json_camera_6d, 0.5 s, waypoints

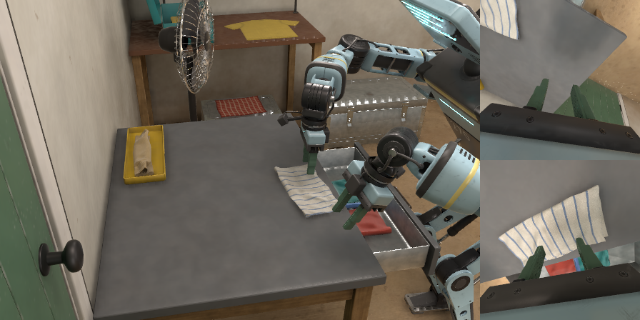R 198 12 1329, -3 86 51, -6 -51 86, 58. L 235 127 1044, -40 74 54, 32 67 -67, 42. Base. Camera 1554, -2 -85 -53
{"right": {"position": [0.198, 0.012, 1.329], "rotation": [-0.998, 0.004, -0.066, -0.059, -0.509, 0.859], "gripper": 0.058}, "left": {"position": [0.235, 0.127, 1.044], "rotation": [0.857, 0.101, 0.505, 0.319, 0.666, -0.674], "gripper": 0.042}, "base": [0.000, 0.000, 0.000]}

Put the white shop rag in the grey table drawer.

{"right": {"position": [0.191, 0.026, 1.323], "rotation": [-0.968, 0.149, -0.202, -0.250, -0.510, 0.823], "gripper": 0.058}, "left": {"position": [0.230, 0.130, 1.035], "rotation": [0.866, 0.067, 0.495, 0.338, 0.651, -0.679], "gripper": 0.045}, "base": [0.000, 0.000, 0.000]}
